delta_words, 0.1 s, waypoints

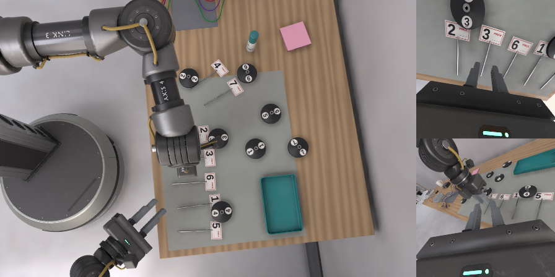R -126 894 -34, 65 33 69, 60 33 -73, 22. L -57 993 97, 0 100 0, 12 0 -99, 26. Camera 1037, 0 99 15, 100 0 0

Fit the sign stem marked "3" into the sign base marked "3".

R right 10 down 9 away 4 tipaway 4 cw 5 tipleft 1 L right 0 tipaway 0
